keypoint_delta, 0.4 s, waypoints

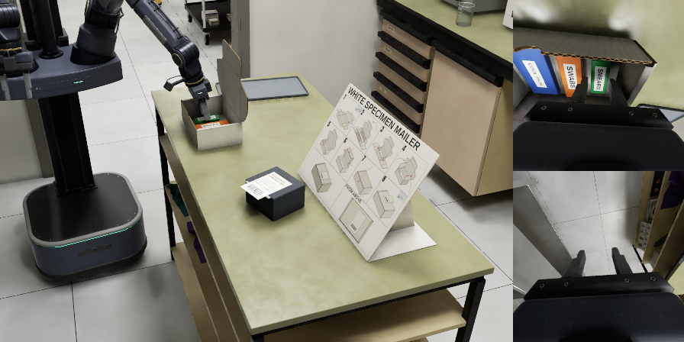R -700 718 1564, 6 97 -25, 98 0 21, 50. L -177 884 1771, 23 97 7, -32 0 95, 38. Base. Camera 1740, 0 53 85, 100 0 0

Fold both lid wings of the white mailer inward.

R499500501501500498501499499 L489419498499500499499500499 B500500500
